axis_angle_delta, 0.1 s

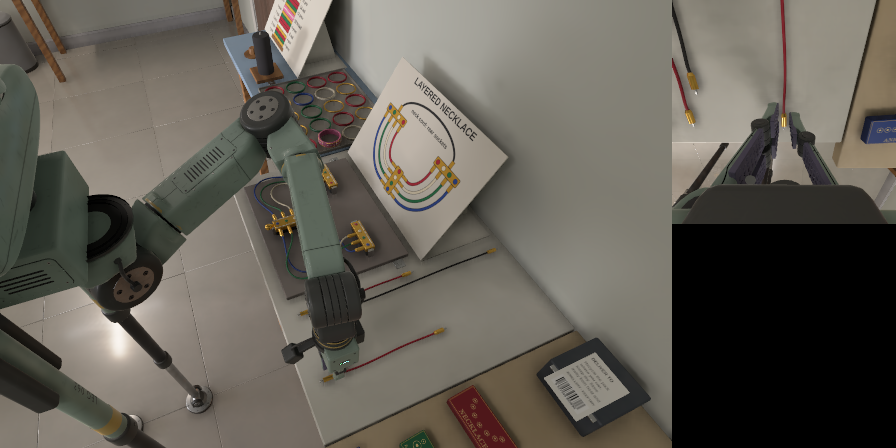R 529 -224 848, 0 1 -100, 2 -100 0, 13. Base. Camera 441 -496 1593, 21 61 -77, 94 -35 -2

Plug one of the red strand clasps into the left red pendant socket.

position: -0.4 0.1 -1.7; rotation: -0.22 0.68 0.70 0.7
base: 0.0 0.0 0.0
